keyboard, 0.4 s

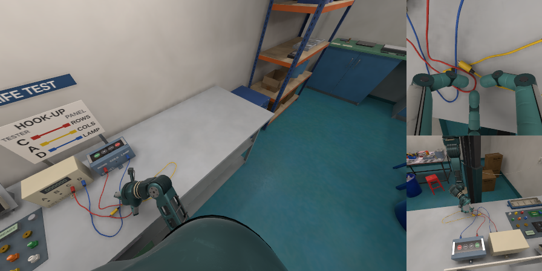R -318 644 197, -46 89 2, 89 46 -3, 22, tips 0 -19 137, 17 10 137, -17 10 137. Base. Camera 682, 0 74 68, 100 0 0

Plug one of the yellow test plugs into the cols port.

> a10 f6 w2 q1 j4 x6 thumb 0 1 0 index -2 -1 0 middle 2 -1 0
